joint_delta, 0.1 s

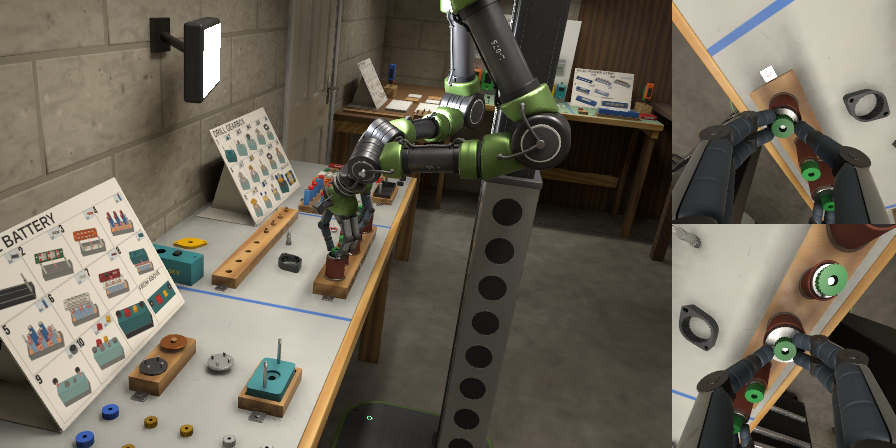R joints -61 -25 114 -19 -53 -149, 242 12 106, 0 0 -100, -80 -60 0, 20, tips 0 -20 146, 12 18 147, -12 17 147. L joints -7 -43 122 23 -45 143, 240 172 105, -1 0 -100, 84 -54 0, 20, tips 0 19 146, 12 -18 147, -12 -18 147. Torso joints 836. Base. Camera -20 1394 648, 20 -91 -36, -97 -24 8

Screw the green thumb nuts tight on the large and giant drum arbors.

R458517487381407728492t500506497i500496497m500496497 L586520491628363225483t500493498i500504499m500504499 B500500500
